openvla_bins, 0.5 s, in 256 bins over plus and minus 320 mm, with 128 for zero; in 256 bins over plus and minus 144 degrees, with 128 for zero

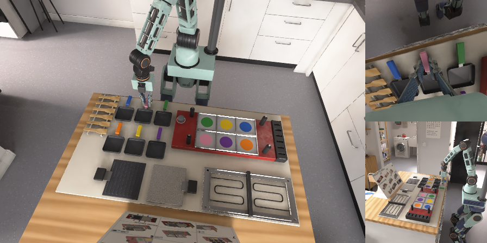R -187 -100 1109, -4 57 82, 99 12 -4, 17. Base. Camera 892, 4 -57 -82

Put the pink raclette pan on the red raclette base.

137 123 106 128 121 119 16 128 128 128
